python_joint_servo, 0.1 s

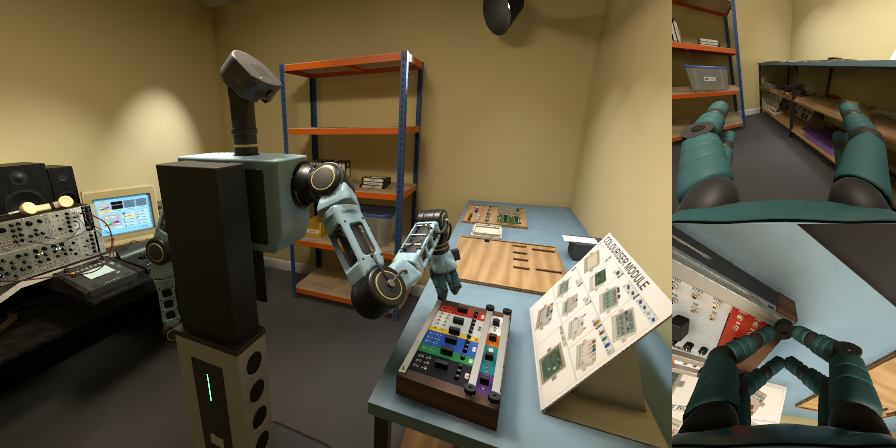R joints -34 32 41 129 36 -100 -40, 282 -497 930, 13 -22 -97, 86 51 0, 15, tips 19 -15 130, 19 15 131, -19 7 127, -19 -7 127. L joints -9 34 -80 38 48 96 88, 205 260 733, 83 -54 10, -55 -84 4, 112, tips 19 66 131, 19 -66 131, -19 -66 131, -19 66 131. Torso joints 766. Base. Camera -649 -614 1401, 85 43 -28, 45 -89 -2
right.servo_j([-0.595, 0.559, 0.712, 2.257, 0.623, -1.753, -0.692])
right.gripper.move(0.015)
right.move_thumb(0.019, -0.015, 0.130)
right.move_index(0.019, 0.015, 0.131)
right.move_middle(-0.019, 0.007, 0.127)
right.move_ring(-0.019, -0.007, 0.127)
left.servo_j([-0.153, 0.602, -1.389, 0.660, 0.835, 1.675, 1.544])
left.gripper.move(0.112)
left.move_thumb(0.019, 0.066, 0.131)
left.move_index(0.019, -0.066, 0.131)
left.move_middle(-0.019, -0.066, 0.131)
left.move_ring(-0.019, 0.066, 0.131)
torso.move(0.766)
base.move(0.000, 0.000, 0.000)

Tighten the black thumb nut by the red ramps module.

right.servo_j([-0.460, 0.555, 0.627, 2.214, 0.490, -1.950, -0.134])
right.gripper.move(0.000)
right.move_thumb(0.018, -0.006, 0.127)
right.move_index(0.019, 0.002, 0.126)
right.move_middle(-0.019, 0.003, 0.126)
right.move_ring(-0.019, -0.003, 0.126)
left.servo_j([-0.152, 0.597, -1.389, 0.652, 0.835, 1.678, 1.547])
